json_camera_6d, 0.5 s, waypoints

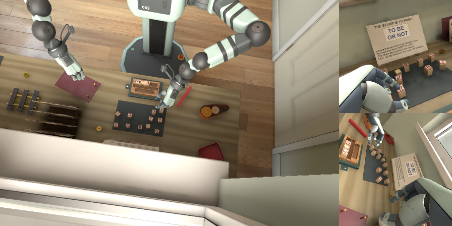R -356 -151 905, -9 33 94, 66 72 -19, 12, tips 13 22 104, 13 57 105, 5 36 62, -8 34 55. L -56 -49 1021, -67 20 72, 3 -96 29, 12, tips 12 -22 104, 13 -57 105, 6 -36 62, -9 -33 55. Base. Camera 1026, 8 -29 -95
{"right": {"position": [-0.356, -0.151, 0.905], "rotation": [0.743, -0.608, 0.281, 0.664, 0.723, -0.190], "gripper": 0.012, "thumb": [0.013, 0.022, 0.104], "index": [0.013, 0.057, 0.105], "middle": [0.005, 0.036, 0.062], "ring": [-0.008, 0.034, 0.055]}, "left": {"position": [-0.056, -0.049, 1.021], "rotation": [-0.744, -0.216, -0.633, 0.030, -0.956, 0.291], "gripper": 0.012, "thumb": [0.012, -0.022, 0.104], "index": [0.013, -0.057, 0.105], "middle": [0.006, -0.036, 0.062], "ring": [-0.009, -0.033, 0.055]}, "base": [0.000, 0.000, 0.000]}

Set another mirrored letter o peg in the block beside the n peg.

{"right": {"position": [-0.356, -0.151, 0.905], "rotation": [0.743, -0.608, 0.280, 0.664, 0.723, -0.190], "gripper": 0.012, "thumb": [0.013, 0.021, 0.104], "index": [0.013, 0.056, 0.105], "middle": [0.005, 0.036, 0.062], "ring": [-0.008, 0.034, 0.055]}, "left": {"position": [-0.052, -0.015, 1.025], "rotation": [-0.752, -0.215, -0.623, 0.009, -0.949, 0.316], "gripper": 0.012, "thumb": [0.012, -0.022, 0.104], "index": [0.013, -0.057, 0.105], "middle": [0.006, -0.036, 0.062], "ring": [-0.009, -0.034, 0.055]}, "base": [0.000, 0.000, 0.000]}
